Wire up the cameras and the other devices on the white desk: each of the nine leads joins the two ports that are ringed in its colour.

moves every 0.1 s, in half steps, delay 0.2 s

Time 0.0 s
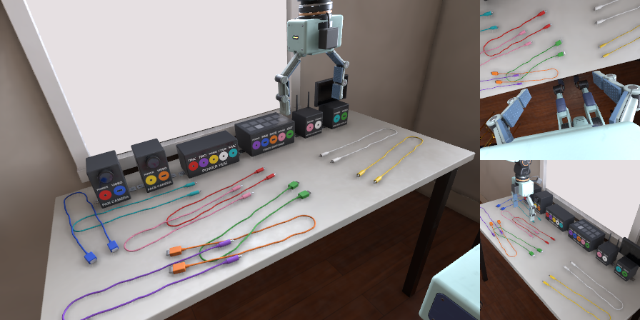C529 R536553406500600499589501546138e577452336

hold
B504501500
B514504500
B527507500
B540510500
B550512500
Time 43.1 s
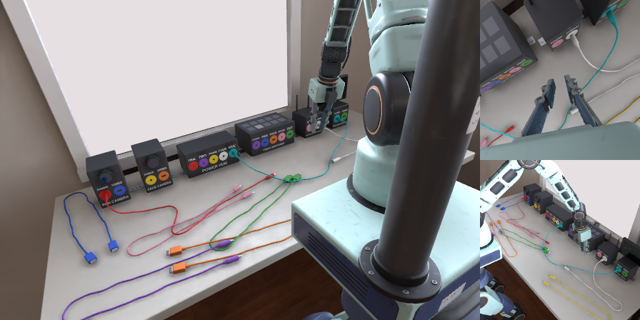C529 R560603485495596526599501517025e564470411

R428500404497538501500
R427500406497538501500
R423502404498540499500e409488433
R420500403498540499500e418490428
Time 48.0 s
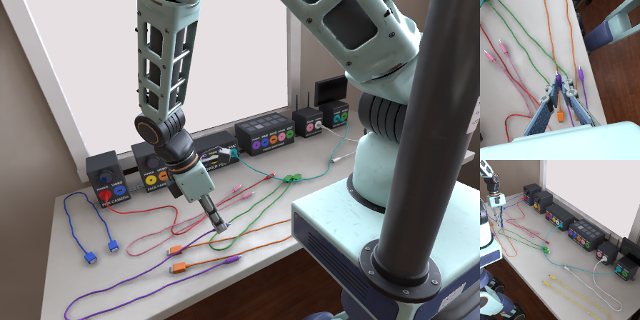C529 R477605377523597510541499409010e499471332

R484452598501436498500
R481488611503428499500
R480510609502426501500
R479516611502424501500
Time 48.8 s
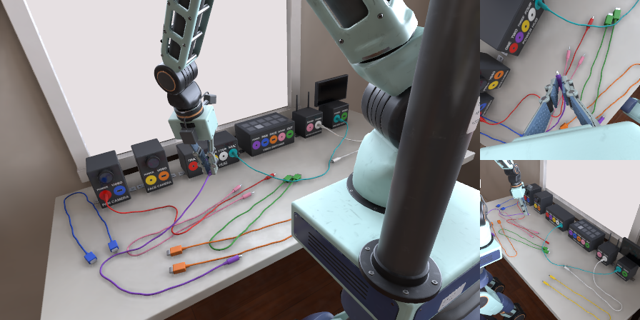C529 R470594418506597525598499481010e507463354

R482522599499434502500
R481536585501446503500
R484550569501460503500
R485554546501478503500
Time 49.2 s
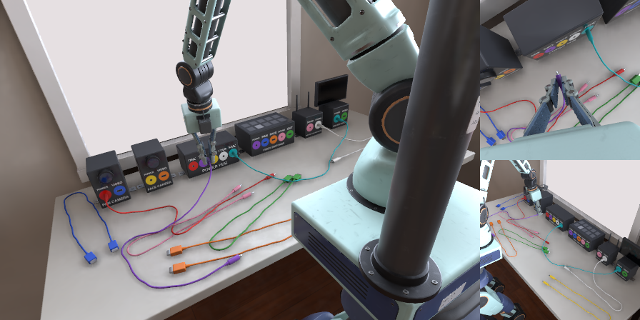C529 R466599441492597524595500532010e509466376

R486548527
R491530516500500500500
R492512514
R496502509
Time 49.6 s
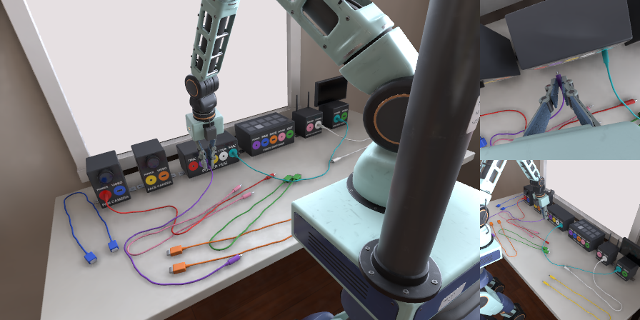C529 R463610450488597523589501545010e508474391

hold
R500500500
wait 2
R499502502
R498502504502502501500
R498502506
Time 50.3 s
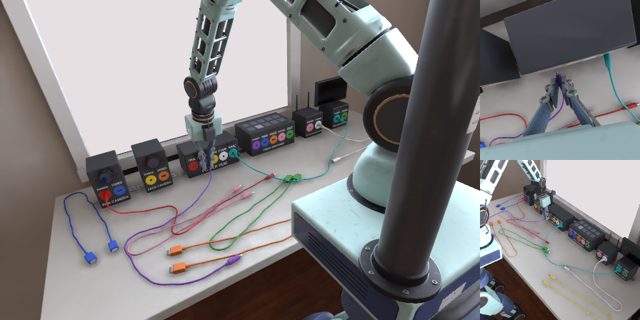C529 R462611452488597523589500545010e507476392

R497500507
R496500509
R493498510502500501500
R492498514
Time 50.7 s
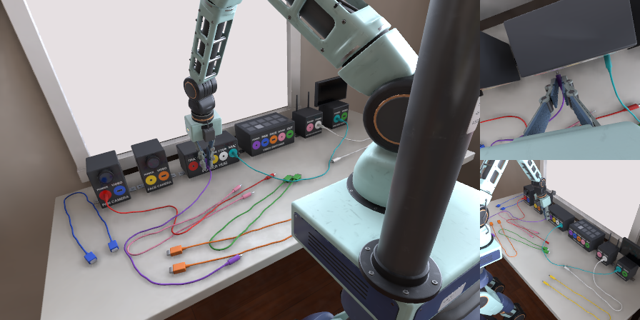C529 R462611453488596523590500544010e506476393

R490496518
R489496521504498502500
R487496525
R485496524507500505500
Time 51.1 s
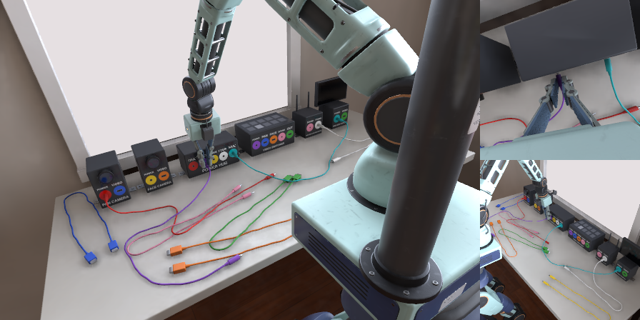C529 R461611454489597523590500544010e506478394

hold
R493496510503500503500
R498498504501500503500
R500498500
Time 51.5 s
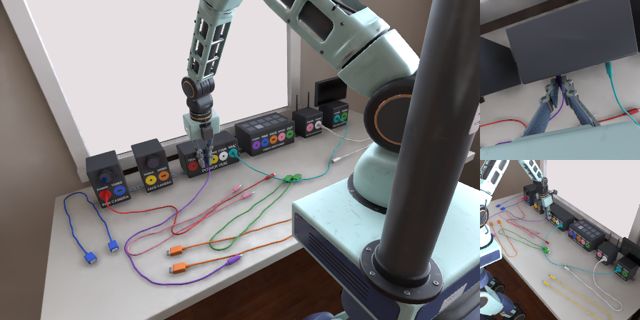C529 R460611455489597523590500544010e506478394

R502498496
R502498496500500500500
hold
hold
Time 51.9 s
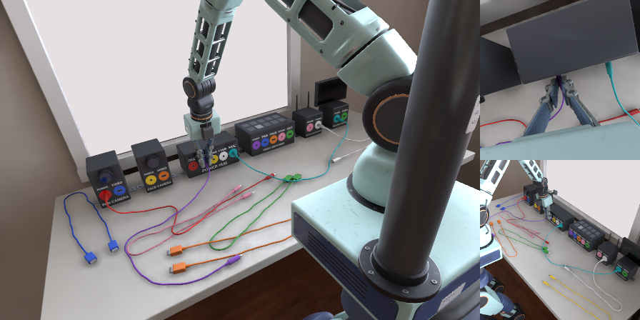C529 R460611455488596524590501544010e506478394

R500500500
R500500500500500500500
hold
hold
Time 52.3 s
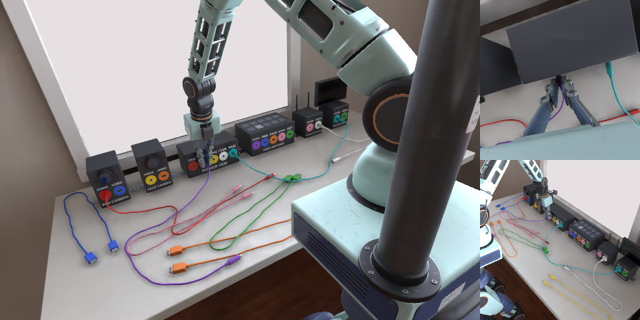C529 R460611455488596524590500544010e506478394

R501500498500500500510
R501500498500500500508
hold
hold
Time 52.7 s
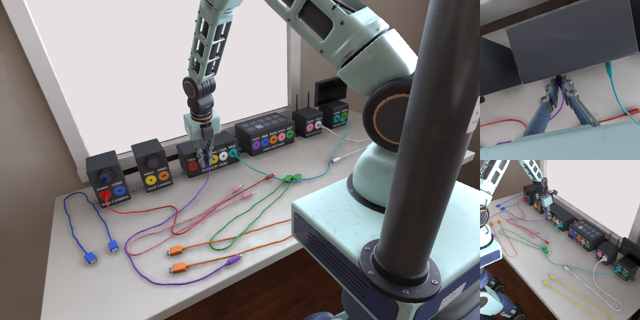C529 R460611455488596524590500544014e506478394

R502496496
R507484490
R518470479500504500515
R539458469500510500500
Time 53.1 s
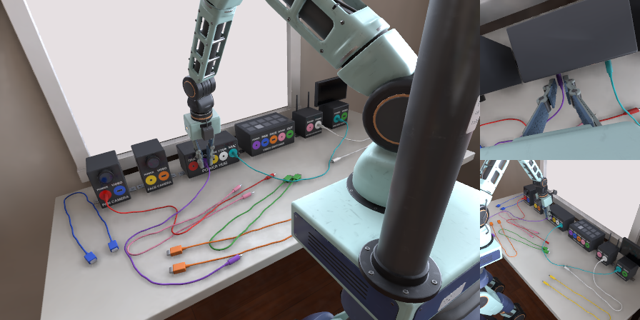C529 R461610455488596524590500544018e506477394

R564460467498522499500
R594480479498538499500
R613500490498550499500
R623506492499556497500
